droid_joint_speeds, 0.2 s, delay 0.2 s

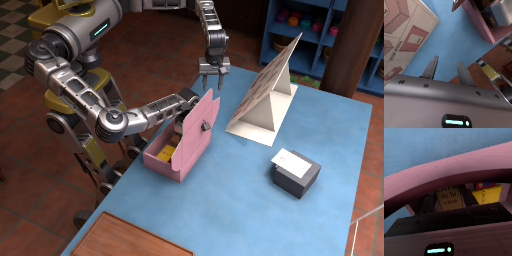R joints 67 16 -89 81 68 -82 72, 449 -34 27, 0 -1 -100, -10 -99 1, 56. L joints 87 37 -91 94 88 -87 -5, 470 152 161, 0 0 -100, -89 -46 0, 46. Torso joints 425. Base. Camera 826 -891 1023, -28 66 -70, 92 40 1

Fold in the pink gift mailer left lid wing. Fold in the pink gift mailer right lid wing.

[0.00, 0.00, 0.00, 0.00, 0.00, 0.00, 0.00, 0.35, 0.00, 0.00, 0.00, 0.00, 0.00, 0.00, 0.00, 0.58, 0.000, 0.000, 0.000, 0.00]
